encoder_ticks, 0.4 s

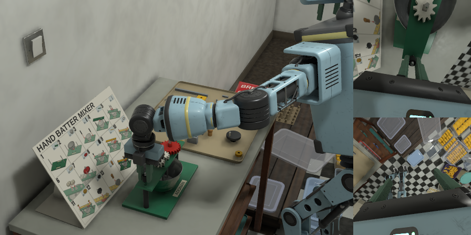R joints 11 126 26 117 126 -83 37, 383 -347 346, 0 0 -100, 0 -100 0, 110. L joints 99 106 -89 65 -81 81 -104, 195 806 139, 0 0 -100, -88 -47 0, 16. Torso joints 441. Base. Camera -730 1453 1067, 65 -54 -53, -64 -77 1
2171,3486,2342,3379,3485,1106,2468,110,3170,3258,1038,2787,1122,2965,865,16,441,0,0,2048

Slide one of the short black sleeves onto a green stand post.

2171,3486,2342,3379,3485,1106,2468,110,3167,3254,1017,2784,1134,2944,863,9,441,0,0,2048
